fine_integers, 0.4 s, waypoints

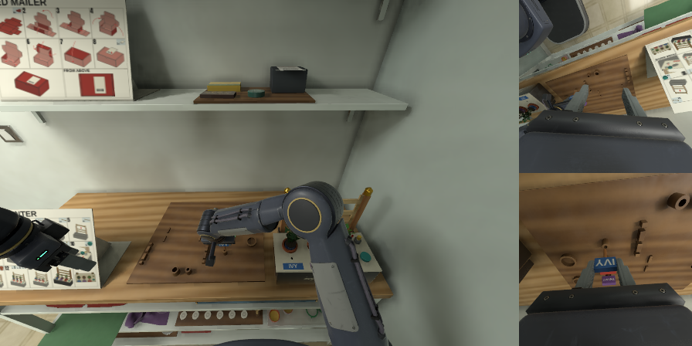R 457 139 93, 33 1 -94, -1 100 1, 39. L 273 419 323, 23 -11 -97, 42 91 0, 63. Base. Camera 60 1 720, 81 -1 -59, -1 -100 0
45729,13901,9265,-108,28019,96,3878,27281,41855,32299,6198,28226,-856,6260,0,0,0

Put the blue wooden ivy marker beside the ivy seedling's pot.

39983,691,16745,9,28122,96,37,27283,41871,32293,6197,28226,-852,6260,-2,-1,0
